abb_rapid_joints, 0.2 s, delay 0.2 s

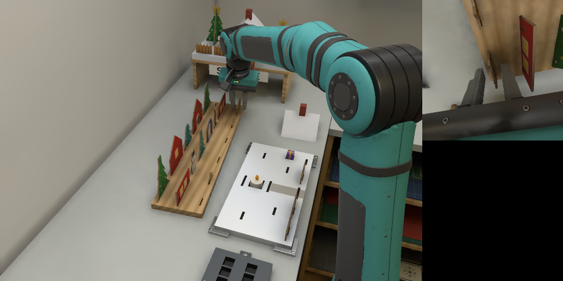R joints 21 9 100 -6 63 37, 714 -278 862, 10 -14 -99, 82 57 0, 26. Camera -29 444 1497, 62 -51 -60, -64 -77 -1
MoveAbsJ [21.4,9.3,99.5,-6.2,62.8,36.7], vmax, fine, tool0;
g_MoveTo 26.3;

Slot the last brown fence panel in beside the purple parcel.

MoveAbsJ [21.3,9.3,99.6,-6.2,62.8,36.7], vmax, fine, tool0;
g_MoveTo 0.3;
